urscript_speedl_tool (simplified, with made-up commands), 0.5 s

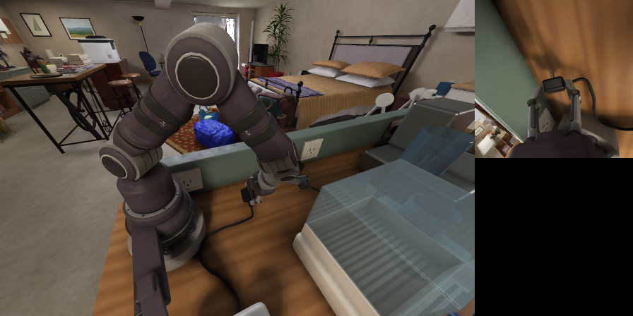R 40 335 291, -21 87 45, 22 49 -84, 39. Camera 401, 0 60 80, 100 0 0

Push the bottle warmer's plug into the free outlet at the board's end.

speedl(in_tool([-0.005, 0.014, -0.009, -0.23, -0.11, -0.68]), a=5)
rq_move(252)
